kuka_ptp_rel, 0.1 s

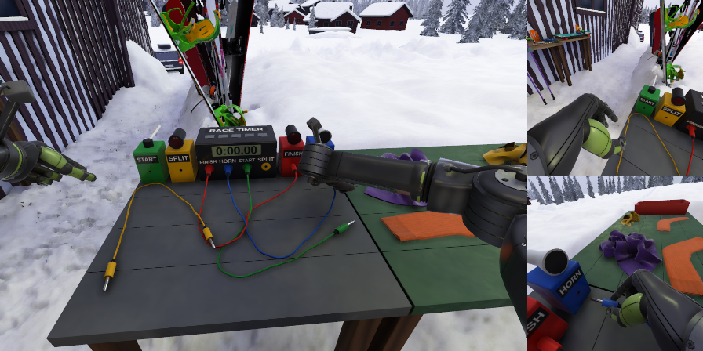R joints 96 30 -104 76 -134 86 -26, 685 -266 825, 65 3 -76, 3 -100 -2, 1, tips 14 36 124, 16 60 125, 7 44 64, -10 41 57, -22 42 51. L joints 61 52 -29 105 47 -86 86, 587 307 948, 45 -47 -76, -72 -69 0, 18, tips 15 -23 124, 15 -70 125, 6 -44 74, -10 -40 66, -22 -39 59. Torso joints 229. Base. Camera 111 -10 1219, 84 -10 -54, -11 -99 0

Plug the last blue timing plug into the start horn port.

R: GRIP(0.0)
L: GRIP(18.7)
